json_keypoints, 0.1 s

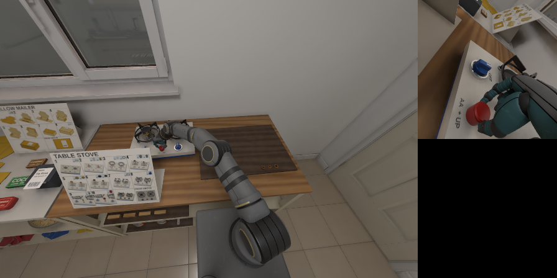R 567 390 83, 0 0 -100, 42 91 0, 10, tips 2 23 104, 18 55 105, 6 37 59. Base. Head -6 49. Camera 19 152 754, 66 -7 -75, -10 -100 0
{"arm": {"points": [566.9, 389.5, 202.9, 560.2, 375.8, 82.9, 573.1, 403.3, 82.9], "thumb": [2.2, 23.4, 103.7], "index": [18.1, 55.3, 105.1], "middle": [5.6, 37.4, 59.1]}, "base": [0.0, 0.0, 0.000], "head": [-0.099, 0.851]}

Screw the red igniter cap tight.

{"arm": {"points": [566.2, 389.6, 203.5, 561.6, 380.4, 83.5, 570.1, 398.5, 83.5], "thumb": [14.9, 33.2, 101.9], "index": [14.6, 44.6, 102.2], "middle": [5.6, 37.4, 59.2]}}
